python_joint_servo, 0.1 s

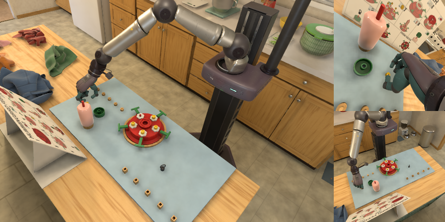R joints 52 69 4 62 -134 -28 103, 559 -461 54, 0 0 -100, 98 -20 0, 15, tips 17 26 106, 17 68 108, 6 44 74, -9 40 66, -21 39 60. Torso joints 796. Base. Camera 987 322 843, -58 -41 -71, -64 76 9
arm.servo_j([0.900, 1.201, 0.063, 1.073, -2.345, -0.481, 1.804])
arm.gripper.move(0.015)
arm.move_thumb(0.017, 0.026, 0.106)
arm.move_index(0.017, 0.068, 0.108)
arm.move_middle(0.006, 0.044, 0.074)
arm.move_ring(-0.009, 0.040, 0.066)
arm.move_little(-0.021, 0.039, 0.060)
torso.move(0.796)
base.move(0.000, 0.000, 0.000)

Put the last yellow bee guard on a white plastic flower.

arm.servo_j([0.897, 1.286, 0.037, 0.975, -2.328, -0.467, 1.845])
arm.move_thumb(0.017, 0.026, 0.107)
arm.move_middle(0.006, 0.044, 0.073)
arm.move_little(-0.021, 0.039, 0.059)
torso.move(0.797)
